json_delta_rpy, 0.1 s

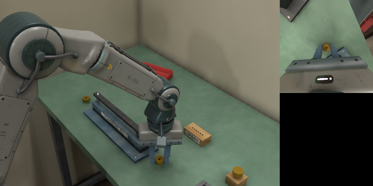R 509 -170 34, -1 0 -100, -61 79 1, 27. Camera -74 -520 730, 67 47 -57, 56 -82 -2

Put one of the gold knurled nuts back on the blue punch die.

{"arm": {"position": {"x": 0.7, "y": 1.0, "z": 16.6}, "rotation": {"roll": 0.0, "pitch": 0.0, "yaw": 10.9}, "grip": 0.19}}
